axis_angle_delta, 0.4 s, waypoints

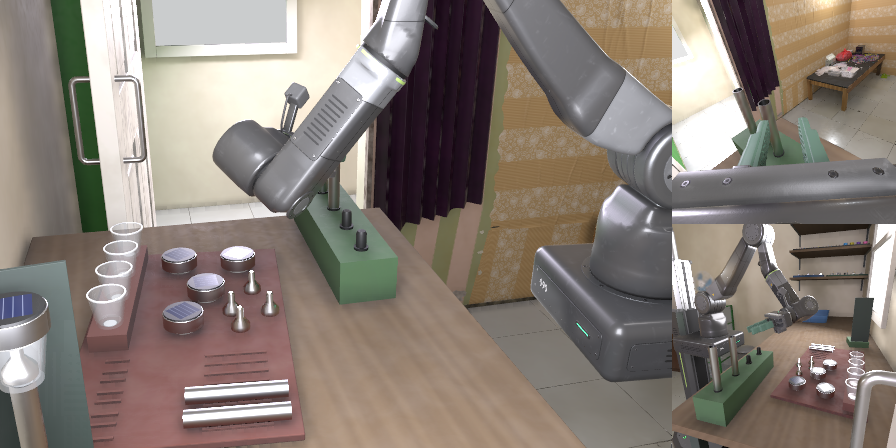R 483 -237 199, -57 -79 -23, -80 60 -8, 32. Camera 628 818 527, -14 -91 -39, -99 14 1

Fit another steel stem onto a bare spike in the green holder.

position: 2.3 9.2 -3.1; rotation: 0.44 -0.78 -0.44 25.3
